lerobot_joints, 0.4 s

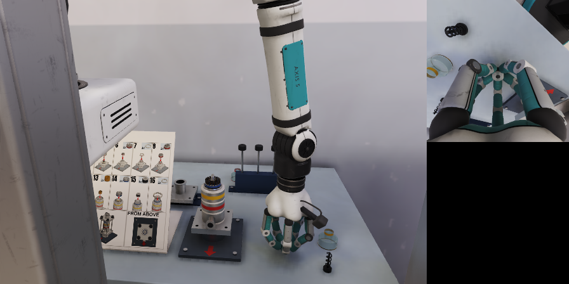R joints 56 63 105 1 13 -124, 316 -380 42, 0 1 -100, 38 92 1, 18, tips 0 -17 145, 16 -6 145, 10 13 145, -10 13 145, -16 -5 145. Torso joints 936. Base. Camera -326 -287 520, 94 11 -34, 11 -99 -1
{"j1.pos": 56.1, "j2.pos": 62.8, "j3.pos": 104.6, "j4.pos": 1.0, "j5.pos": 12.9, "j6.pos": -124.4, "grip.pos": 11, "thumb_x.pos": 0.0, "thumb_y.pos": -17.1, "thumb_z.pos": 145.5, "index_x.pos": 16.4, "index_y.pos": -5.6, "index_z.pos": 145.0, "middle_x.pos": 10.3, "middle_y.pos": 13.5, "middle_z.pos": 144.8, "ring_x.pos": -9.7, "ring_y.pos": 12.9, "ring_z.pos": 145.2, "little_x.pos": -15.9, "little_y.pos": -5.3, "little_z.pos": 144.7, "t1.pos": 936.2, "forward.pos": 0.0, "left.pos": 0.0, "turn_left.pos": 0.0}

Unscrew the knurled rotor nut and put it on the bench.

{"j1.pos": 56.1, "j2.pos": 67.0, "j3.pos": 101.7, "j4.pos": 0.7, "j5.pos": 11.1, "j6.pos": -124.3, "grip.pos": 2, "thumb_x.pos": 0.0, "thumb_y.pos": -4.1, "thumb_z.pos": 137.9, "index_x.pos": -1.5, "index_y.pos": 1.0, "index_z.pos": 133.6, "middle_x.pos": 1.9, "middle_y.pos": -3.2, "middle_z.pos": 133.8, "ring_x.pos": 1.4, "ring_y.pos": -2.2, "ring_z.pos": 134.1, "little_x.pos": 0.9, "little_y.pos": -1.8, "little_z.pos": 134.7, "t1.pos": 936.3, "forward.pos": 0.0, "left.pos": 0.0, "turn_left.pos": 0.0}
